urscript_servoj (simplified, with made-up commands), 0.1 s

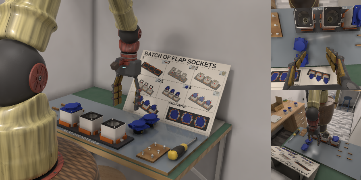R joints -16 32 28 75 0 44 15, 663 185 108, 0 0 -100, -1 100 0, 80. Torso joints 279. Camera -309 -507 559, 79 53 -31, 57 -82 5
servoj([-0.2808, 0.5606, 0.4877, 1.3163, 0.0073, 0.7705, 0.2673])
rq_move(101)
set_torso([0.279])

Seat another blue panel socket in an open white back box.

servoj([-0.2110, 0.6235, 0.4669, 1.2509, -0.0013, 0.7886, 0.2043])
